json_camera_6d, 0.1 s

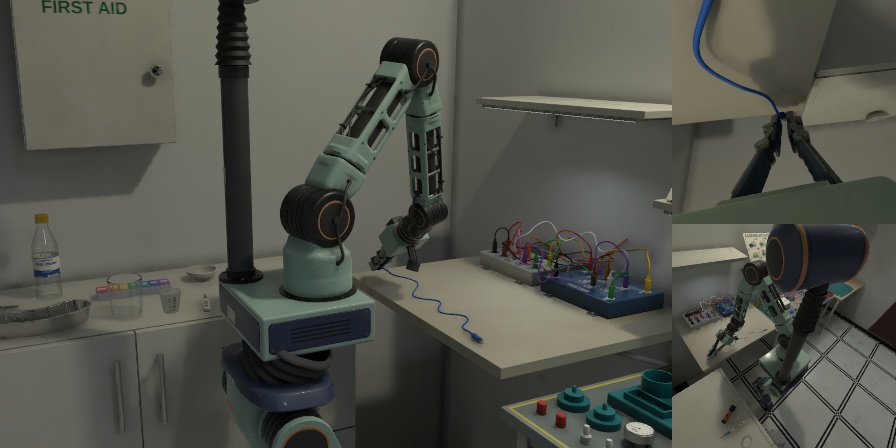R 109 99 1806, -35 45 83, -85 22 -48, 11. Base. Camera 555, 0 -97 -23
{"arm": {"position": [0.109, 0.099, 1.806], "rotation": [0.399, 0.866, -0.301, -0.849, 0.225, -0.478], "gripper": 0.011}, "base": [0.000, 0.000, 0.000]}

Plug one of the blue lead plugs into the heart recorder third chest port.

{"arm": {"position": [0.159, 0.076, 1.802], "rotation": [0.642, 0.703, -0.305, -0.709, 0.395, -0.584], "gripper": 0.000}, "base": [0.000, 0.000, 0.000]}
